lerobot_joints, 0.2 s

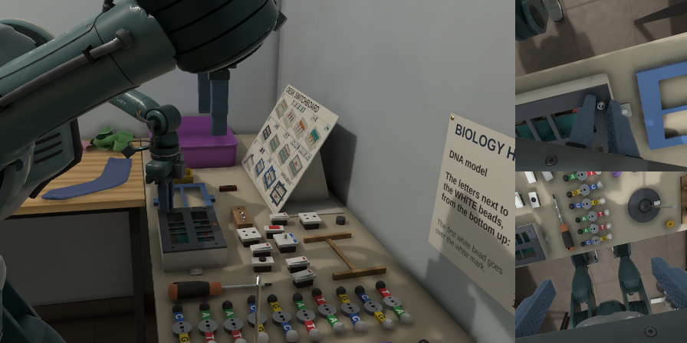R joints 120 25 -87 106 -59 97 -96, 349 -50 389, 0 0 -100, 0 -100 0, 110. L joints 33 85 -59 125 -108 71 -167, 307 363 64, 0 -1 -100, 47 88 -1, 15. Torso joints 408. Base. Camera 244 -726 562, 24 91 -35, 97 -24 4
{"right_j1.pos": 119.9, "right_j2.pos": 25.3, "right_j3.pos": -86.6, "right_j4.pos": 106.2, "right_j5.pos": -59.3, "right_j6.pos": 97.2, "right_j7.pos": -96.2, "right_grip.pos": 100, "left_j1.pos": 33.3, "left_j2.pos": 85.4, "left_j3.pos": -59.1, "left_j4.pos": 124.6, "left_j5.pos": -108.1, "left_j6.pos": 71.0, "left_j7.pos": -166.9, "left_grip.pos": 13, "t1.pos": 408.4, "forward.pos": 0.0, "left.pos": 0.0, "turn_left.pos": 0.0}

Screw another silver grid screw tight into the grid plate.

{"right_j1.pos": 119.9, "right_j2.pos": 25.3, "right_j3.pos": -86.6, "right_j4.pos": 106.2, "right_j5.pos": -59.3, "right_j6.pos": 97.3, "right_j7.pos": -96.2, "right_grip.pos": 100, "left_j1.pos": 32.7, "left_j2.pos": 85.2, "left_j3.pos": -58.6, "left_j4.pos": 124.6, "left_j5.pos": -108.3, "left_j6.pos": 71.2, "left_j7.pos": -149.8, "left_grip.pos": 13, "t1.pos": 408.3, "forward.pos": 0.2, "left.pos": 0.1, "turn_left.pos": 0.0}
